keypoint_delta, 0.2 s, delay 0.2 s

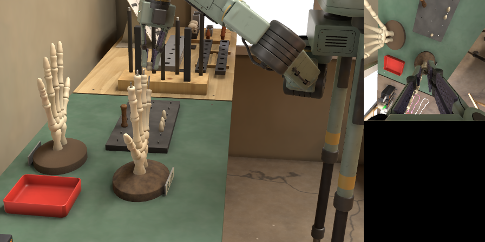R -78 402 1300, -14 98 -14, 96 17 22, 14. Base. Camera 1491, 0 40 92, 100 -1 0

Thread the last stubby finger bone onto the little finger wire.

R502507485506500501494498499 B500500500
